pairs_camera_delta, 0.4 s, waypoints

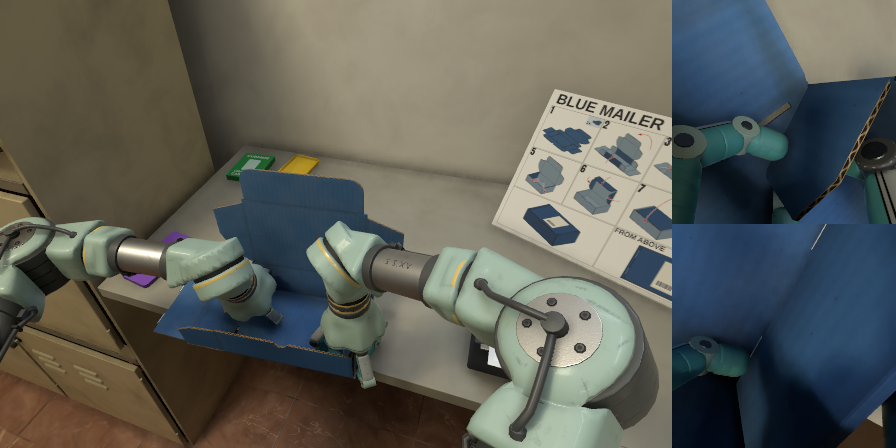R 36 225 675, 11 77 63, 96 8 -27, 34, tips 0 -34 134, 17 10 133, -19 11 133. L -136 151 780, 10 39 92, 21 -91 36, 2, tips 0 6 132, 15 2 130, -5 -1 132. Base. Camera 615, -5 -77 -64

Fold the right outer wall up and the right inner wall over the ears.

R: position x=+0 y=-1 z=+1 rotation rx=-0.1 ry=+0.0 rz=+0.0 grip=-7 thumb thumb_x=+0 thumb_y=+0 thumb_z=+0 index index_x=-1 index_y=-1 index_z=-1 middle middle_x=+8 middle_y=-4 middle_z=+0 | L: position x=-3 y=+19 z=+12 rotation rx=+0.0 ry=-0.8 rz=+2.5 grip=+12 thumb thumb_x=+0 thumb_y=-19 thumb_z=-16 index index_x=-26 index_y=+4 index_z=-19 middle middle_x=+20 middle_y=+10 middle_z=-23 | base forward=+0 left=+0 turn_left=+0.0
